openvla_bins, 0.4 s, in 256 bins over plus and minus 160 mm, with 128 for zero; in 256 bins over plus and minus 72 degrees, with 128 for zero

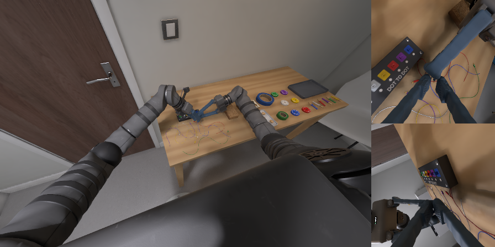R 83 -50 741, -87 47 11, 43 64 64, 1. L 66 -29 727, 59 40 70, 67 24 -70, 12. Camera 618, 0 -59 -80

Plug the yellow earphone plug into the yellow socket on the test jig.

131 114 130 162 118 114 0 115 146 100 118 111 133 25
